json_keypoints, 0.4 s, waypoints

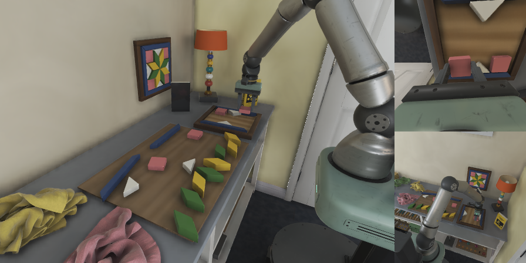R 465 -264 72, 0 0 -100, 100 9 0, 50. Base. Camera 246 719 446, 38 -80 -46, -90 -44 3
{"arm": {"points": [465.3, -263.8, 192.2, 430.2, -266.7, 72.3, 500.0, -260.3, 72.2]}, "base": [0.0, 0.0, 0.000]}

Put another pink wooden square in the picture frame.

{"arm": {"points": [462.4, -280.3, 176.9, 430.9, -282.6, 56.8, 495.0, -279.3, 57.0]}, "base": [-0.2, 0.0, 0.000]}
